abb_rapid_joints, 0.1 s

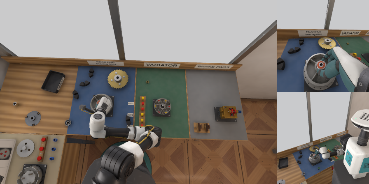R joints -26 29 135 -19 -99 120, 285 -416 96, 47 -8 -88, -17 -99 0, 19, tips 15 23 124, 15 69 126, 7 45 63, -10 43 55, -22 42 51. Torso joints 450. Base. Camera -32 -264 1074, 12 -30 -95, -92 -38 1
MoveAbsJ [-26.0,29.2,135.4,-19.4,-99.2,120.3], vmax, fine, tool0;
g_MoveTo 19.2;
Set_thumb [15.0,22.8,124.1];
Set_index [14.9,68.9,125.6];
Set_middle [6.7,45.2,62.7];
Set_ring [-10.0,43.2,55.5];
Set_little [-22.0,41.8,50.7];
Set_torso [450.4];
Set_base [0.0,0.0,0.0];

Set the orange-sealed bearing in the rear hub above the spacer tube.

MoveAbsJ [-25.9,28.9,135.2,-19.6,-99.0,120.2], vmax, fine, tool0;
g_MoveTo 3.7;
Set_thumb [16.2,40.4,120.1];
Set_index [17.3,51.7,121.2];
Set_middle [6.8,45.2,62.7];
Set_ring [-10.2,43.5,55.4];
Set_little [-21.6,41.8,50.6];
Set_base [0.0,0.1,0.0];
